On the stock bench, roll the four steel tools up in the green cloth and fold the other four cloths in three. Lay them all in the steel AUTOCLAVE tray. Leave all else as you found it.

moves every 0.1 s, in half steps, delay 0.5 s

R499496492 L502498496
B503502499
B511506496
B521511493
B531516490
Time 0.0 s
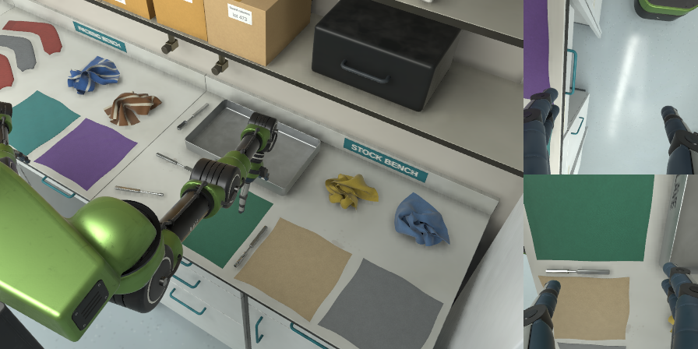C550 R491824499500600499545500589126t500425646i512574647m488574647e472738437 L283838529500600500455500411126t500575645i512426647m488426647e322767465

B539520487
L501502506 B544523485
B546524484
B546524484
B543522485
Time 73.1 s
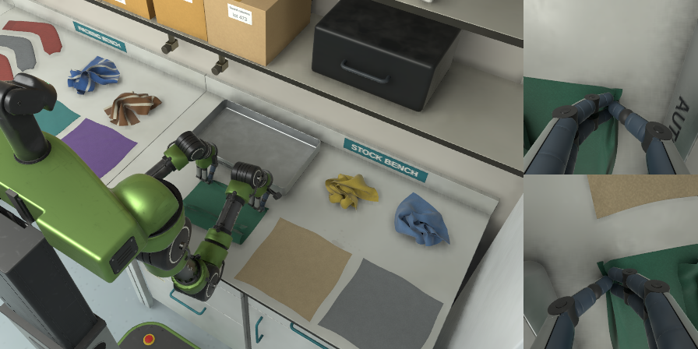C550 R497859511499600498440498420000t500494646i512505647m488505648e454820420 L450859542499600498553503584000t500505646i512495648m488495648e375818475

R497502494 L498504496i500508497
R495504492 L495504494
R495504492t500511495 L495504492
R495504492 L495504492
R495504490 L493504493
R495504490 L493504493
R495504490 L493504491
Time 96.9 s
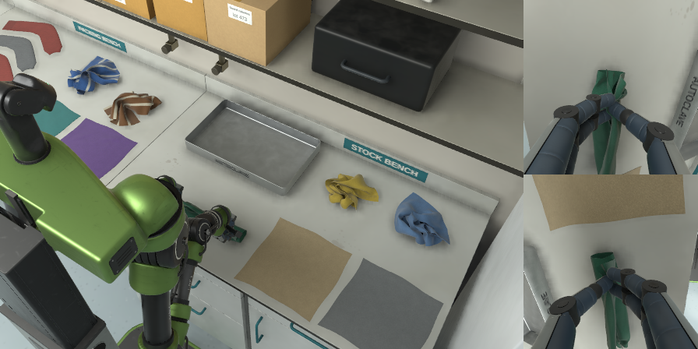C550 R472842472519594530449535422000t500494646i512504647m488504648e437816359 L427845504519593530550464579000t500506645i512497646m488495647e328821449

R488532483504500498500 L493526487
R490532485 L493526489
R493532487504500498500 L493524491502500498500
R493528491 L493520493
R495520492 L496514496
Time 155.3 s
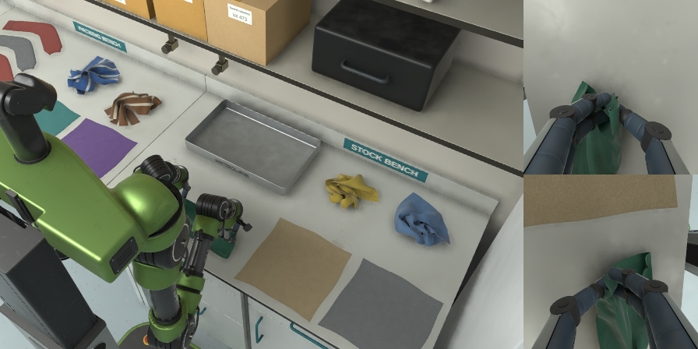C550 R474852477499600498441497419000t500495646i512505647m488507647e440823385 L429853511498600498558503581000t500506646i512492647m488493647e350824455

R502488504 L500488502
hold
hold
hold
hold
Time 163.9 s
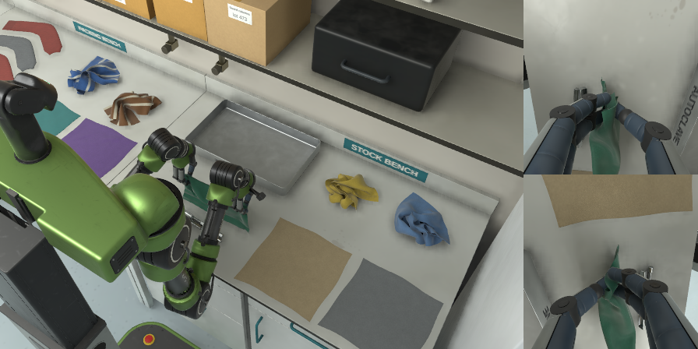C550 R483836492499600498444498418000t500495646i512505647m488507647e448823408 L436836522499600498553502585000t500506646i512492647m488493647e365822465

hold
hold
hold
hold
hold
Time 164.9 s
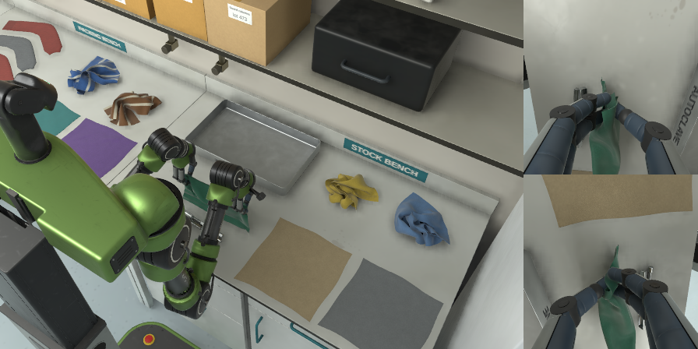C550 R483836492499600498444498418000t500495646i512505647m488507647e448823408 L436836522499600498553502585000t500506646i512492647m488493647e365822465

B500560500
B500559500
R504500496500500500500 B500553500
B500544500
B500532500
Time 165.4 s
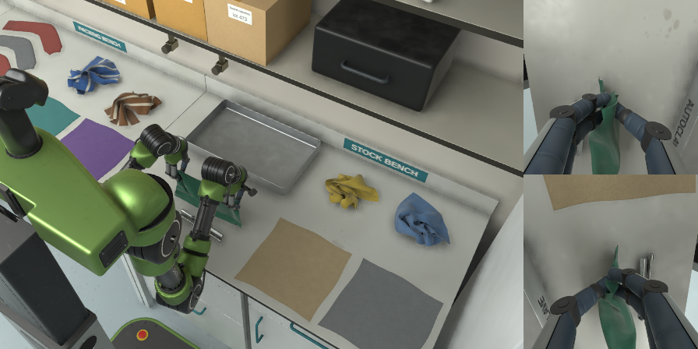C550 R474836498498600498444498418000t500495646i512505647m488507647e438823415 L426836528498600499553502585000t500506646i512492647m488493647e355822472

B500517500
hold
hold
hold
L498498500
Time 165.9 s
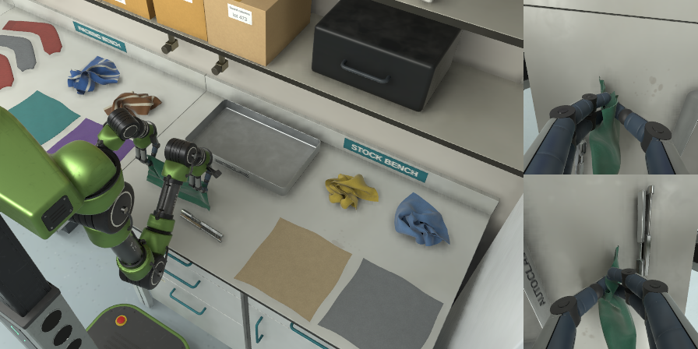C550 R448836514499600498444498417000t500495646i512505647m488507647e414823430 L400836544499600497553503585000t500506646i512492647m488493647e331822487

hold
hold
hold
hold
R502498496
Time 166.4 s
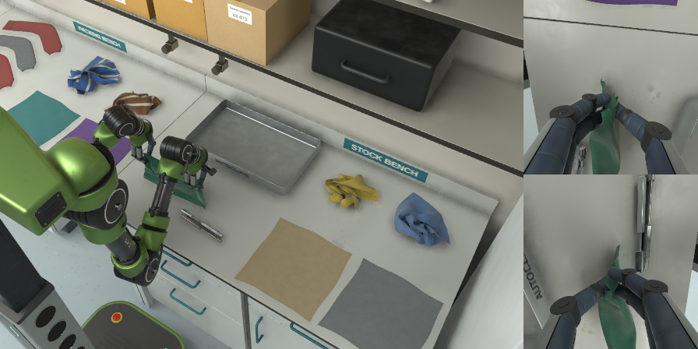C550 R446836516499600498444498417000t500495646i512505647m488507647e410823432 L398836546499600498553503585000t500506646i512492647m488493647e327822490

hold
hold
hold
hold
hold
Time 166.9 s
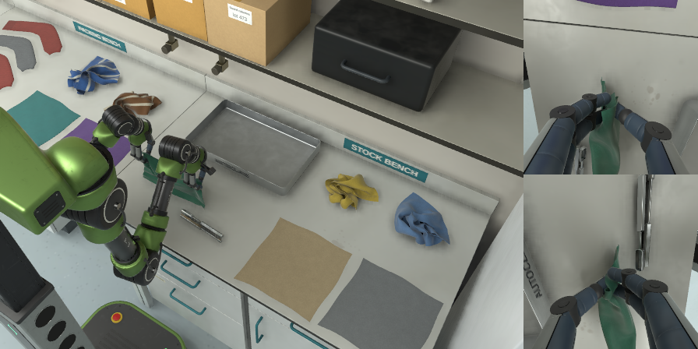C550 R445836516499600498444498417000t500495646i512504647m488507647e410823433 L397836546499600498553503585000t500506646i512492647m488493647e327822490

hold
hold
hold
hold
hold
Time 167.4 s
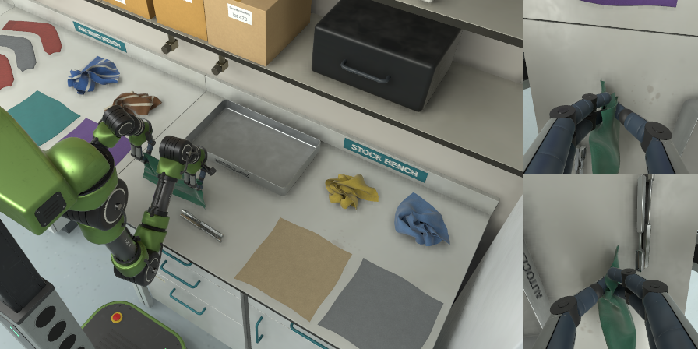C550 R445836516499600498444498417000t500495646i512504647m488507647e410823432 L398836546499600498553503585000t500506646i512492647m488493647e327822490

hold
hold
hold
hold
hold
hold
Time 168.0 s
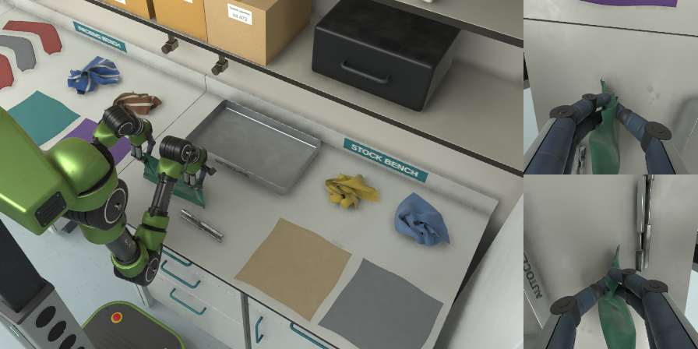C550 R445836516499600498444498417000t500495646i512504647m488507647e410823432 L398836546499600498553503585000t500506646i512492647m488493647e327822490

hold
hold
hold
hold
hold
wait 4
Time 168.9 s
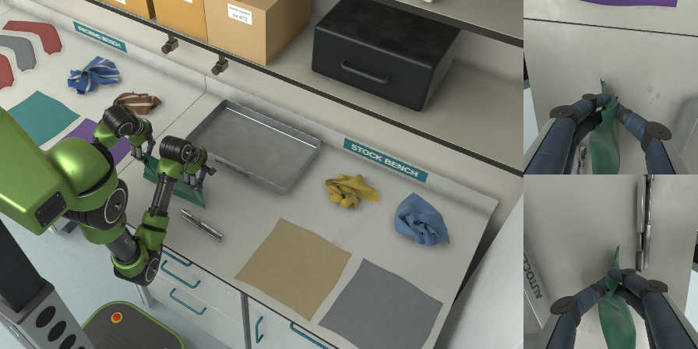C550 R445836516499600498444498417000t500495646i512504647m488507647e410823432 L398836546499600498553503585000t500506646i512492647m488493647e327822490

hold
hold
hold
hold
hold
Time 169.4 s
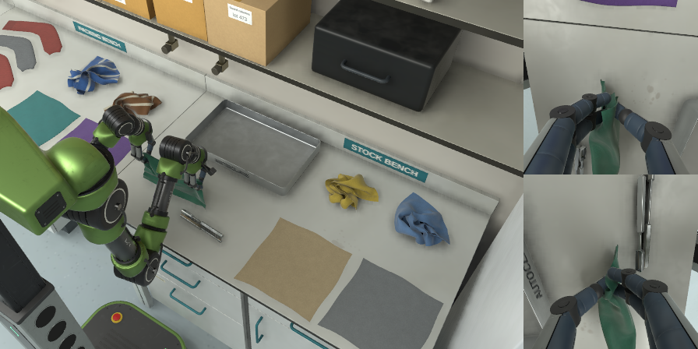C550 R445836516499600498444498417000t500495646i512504647m488507647e410823432 L398836546499600498553503585000t500506646i512492647m488493647e327822490

hold
hold
hold
hold
hold
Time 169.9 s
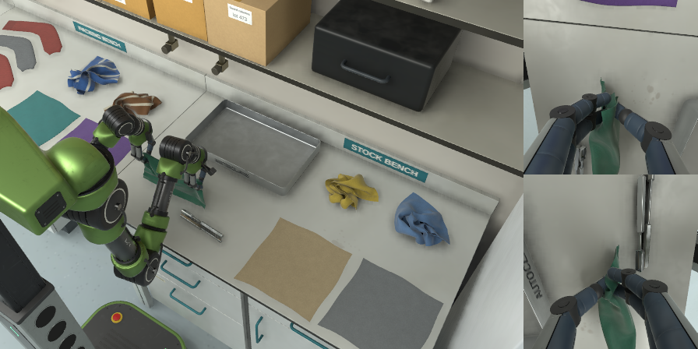C550 R445836516499600498444498417000t500495646i512504647m488507647e410823432 L398836546499600498553503585000t500506646i512492647m488493647e327822490

R488498497 L488498497
R478498496 L478498496
R463498494 L463498494
R455500493502498500500 L455500493502498500500
R449500491 L449500491
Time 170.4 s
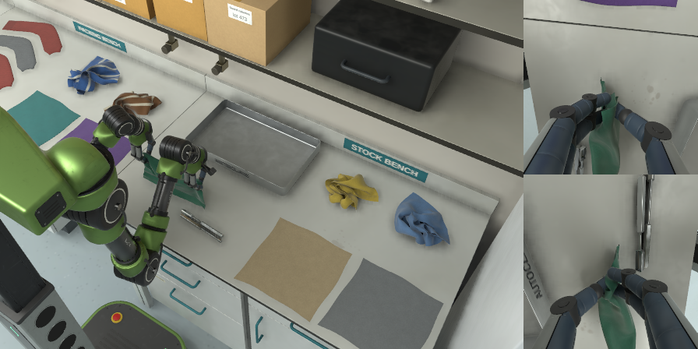C550 R445836516499600498444498417000t500495646i512504647m488507647e410823432 L398836546499600498553503585000t500506646i512492647m488493647e327822490

R447500489 L447500489
R445500490 L444502488
R446502487502500500500 L446502487502500500500
R446502485502498500500 L446504485502498498500
R448504481502498498500 L448504481
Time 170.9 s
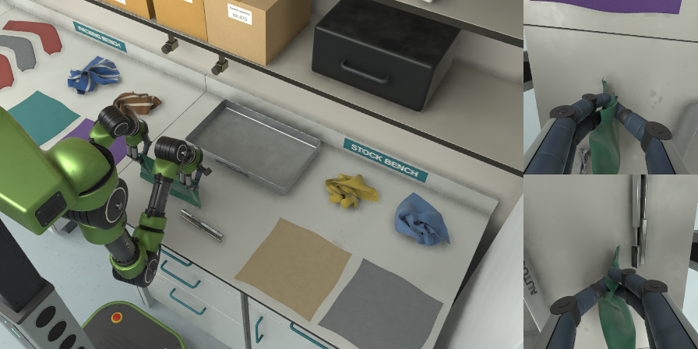C550 R441836516499600498444498417000t500495646i512504647m488507647e409823431 L393836546499600498553502585000t500506646i512492647m488493647e324822488

R449506477 L449506475502498500500
R451508473502498500500 L451508473502498500500
R455512468 L455512470
R459516468 L459516468500498500500
R463522470500498500500 L465522469500498500500
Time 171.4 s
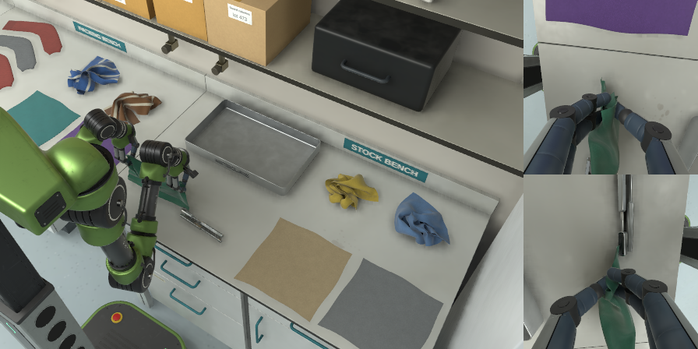C550 R431836514499600499444499417000t500495646i512504647m488507647e407823426 L383836544499600499552501585000t500506646i512492647m488493647e316823482

R469530473 L469530473
R482538486498498500500 L482538486500498500500
R496546496498498502500 L494544499
R505548510 L505546510498500502500
R510548515498500502500 L510548517
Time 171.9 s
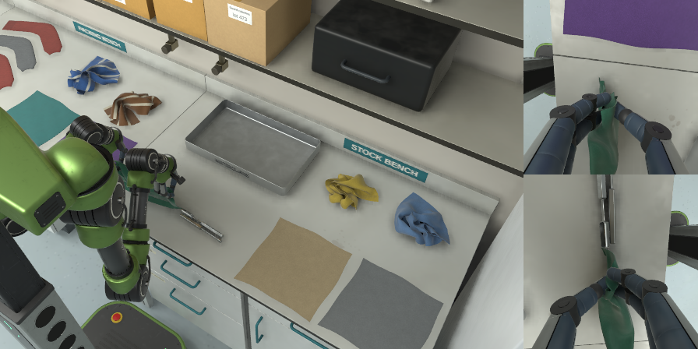C550 R421838509500600500446500416000t500495646i512504647m488507647e406823418 L374838539500600500551500586000t500506646i512492647m488493647e307823475

R512546521 L514546521498500500500
R515542525 L515542525
R517538528 L517538526
R519532530 L517534528
R519526528 L517526526
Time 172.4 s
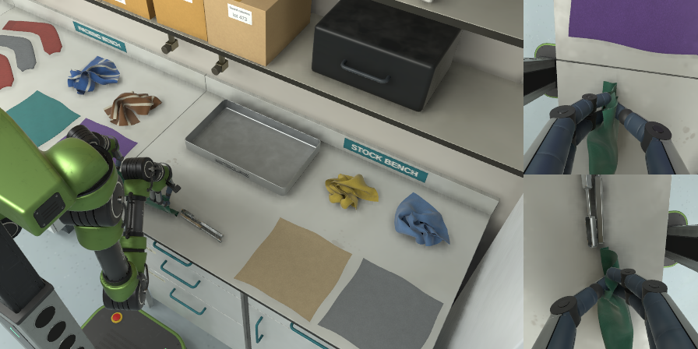C550 R418846507500600499447499415000t500495646i512504647m488507647e405823413 L370846537500600499550501586000t500506646i512492647m488493647e301822470

R516520522 L515520525
R510512515 L510512515
hold
hold
R500500498
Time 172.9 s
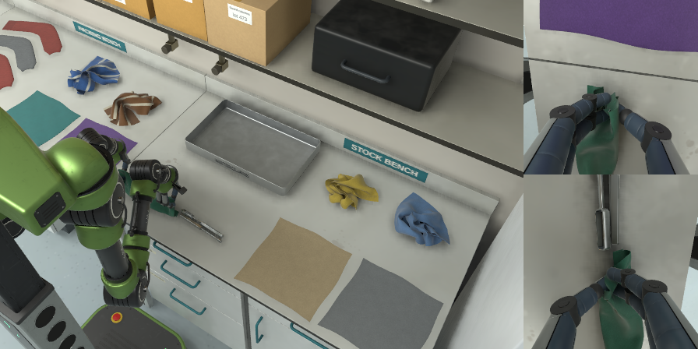C550 R421854512499600498446498416000t500495646i512504647m488507647e405823416 L374854542499600498550502586000t500506646i512492647m488493647e304823472

hold
hold
hold
hold
hold
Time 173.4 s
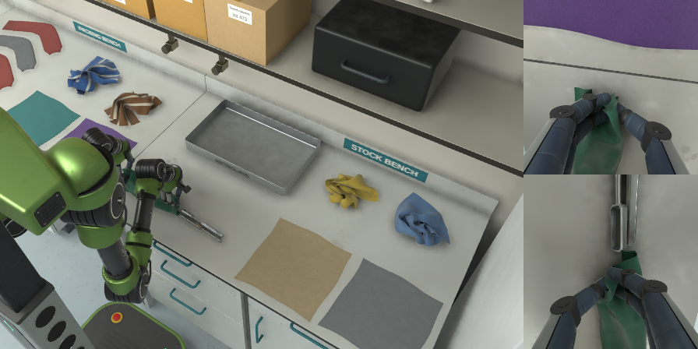C550 R423857515499600499446498416000t500495646i512504647m488507647e405823418 L376857545499600498550502586000t500506646i512492647m488493647e306823474

R500500498t500524485i500482490m500481490 L500500498500500502500t500475485i500520490m500519491
R502500498500498500500t500506494i500499496m500497496 L502500500t500494494i500504496m500503497
Rt500481500i500520500m500517500 L502500500t500518499i500484499m500483500
Rt500472500i500527500m500524500 Lt500525500i500477500m500476500
Rt500470501i500529501m500526501 Lt500530500i500474500m500474500
Rt500484500i500517500m500515500 Lt500517500i500485500m500485500
Ri500507500m500506500 Lt500507500i500494500m500494500
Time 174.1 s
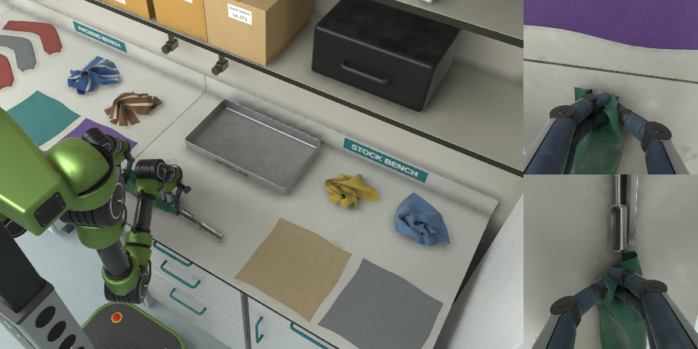C550 R423857515499600499446498416000t500495646i512504647m488507647e405823418 L376857545499600498550502586000t500506646i512492647m488493647e306823474

Ri500501500 Li500499500
hold
Lt500499500
hold
hold
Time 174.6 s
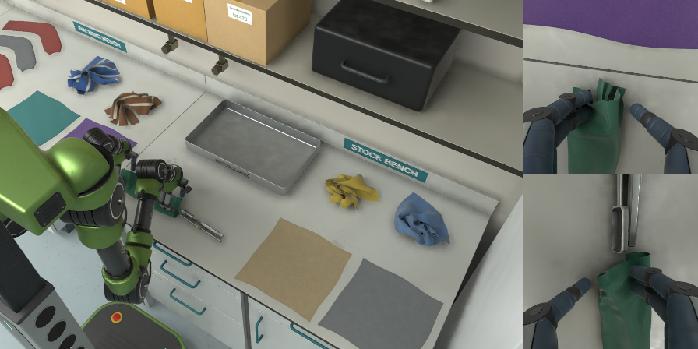C550 R424857515499600499447498415050t500466645i512533647m488533647e405823418 L376857545499600498550502586050t500534645i512467646m488467646e307823474

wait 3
R500484498 L498484498
R500468496502502498500 L496468498502500498500
R499452494 L494452497
R495446490 L491444491504500498500
R488446483502500498500 L488446481
R483450476 L485450471
R477458468 L482458466
R476468466 L482466464
R481480474 L485478473
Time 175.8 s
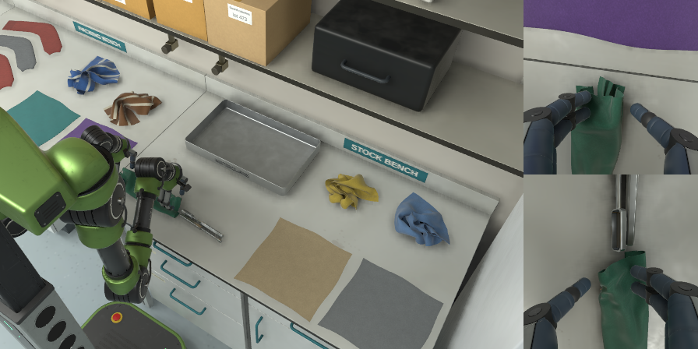C550 R424854515500600499447499415051t500466645i512533647m488533647e406823418 L376854545499600499550501586050t500534645i512467647m488467647e307823474

hold
L495496492
hold
hold
hold
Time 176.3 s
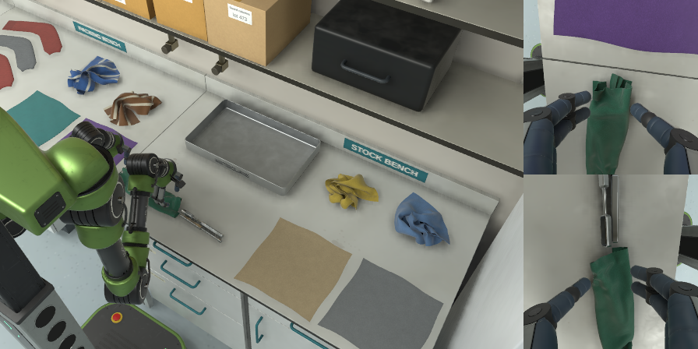C550 R421845510501600500447500415051t500466645i512533647m488533647e405823417 L373844540500600501550500586050t500534645i512467647m488467647e304823473

hold
hold
L500500496
hold
hold
